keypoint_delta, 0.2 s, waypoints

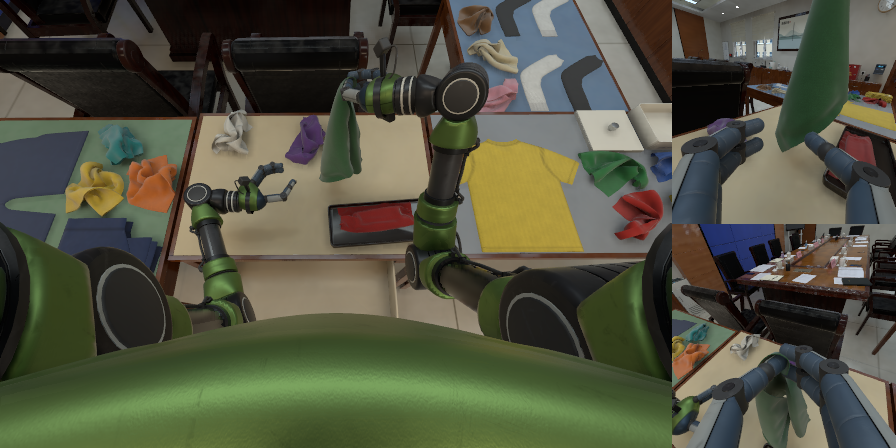R 35 422 479, -45 46 77, 86 0 51, 0, tips 0 -5 146, 12 4 148, -12 3 147. L -149 688 417, 76 9 64, 65 0 -76, 44, tips 0 31 145, 12 -30 147, -12 -30 146. Base. Head 0 69. Camera 1638, 0 93 36, 100 0 0

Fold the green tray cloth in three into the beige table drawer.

R500500500t500516492i500486493m500489495 L500500500497500503503500496t500499500i500501500m500501500 B500500500
